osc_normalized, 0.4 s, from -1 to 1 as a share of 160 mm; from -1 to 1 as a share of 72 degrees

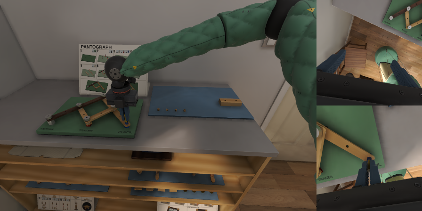R 643 75 74, 0 0 -100, -22 -98 0, 6. L 548 543 485, 0 0 -100, 0 -100 0, 110. Base. Head -6 34. Camera 148 -5 466, 82 -10 -57, -11 -99 0

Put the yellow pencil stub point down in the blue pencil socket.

[-0.001, -0.002, -0.001, 0.000, 0.000, 0.000, 0.64, 0.000, 0.000, 0.000, 0.000, 0.000, 0.000, -1.00, 0.000, 0.000, 0.000, 0.000, 0.000]
